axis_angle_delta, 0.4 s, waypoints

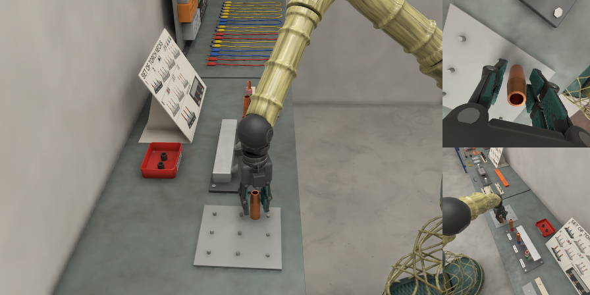R 721 -21 60, 0 1 -100, -99 -11 0, 42. Base. Camera 825 869 879, -2 -82 -58, -100 6 -5

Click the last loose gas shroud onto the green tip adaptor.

position: -0.1 0.0 -0.2; rotation: 0.38 -0.87 0.32 0.1
base: 0.0 0.0 0.0
